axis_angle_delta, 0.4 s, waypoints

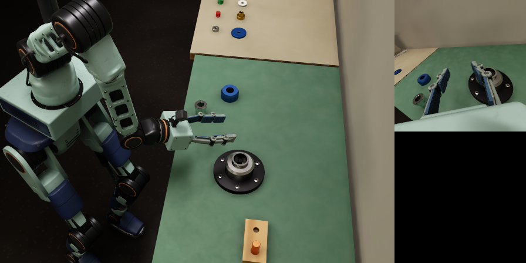R 486 179 122, 56 76 -34, 81 -59 0, 65. Camera 887 -570 1138, -35 53 -77, 84 55 0

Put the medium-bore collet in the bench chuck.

position: -10.0 6.4 -0.5; rotation: -0.62 0.29 0.73 27.8
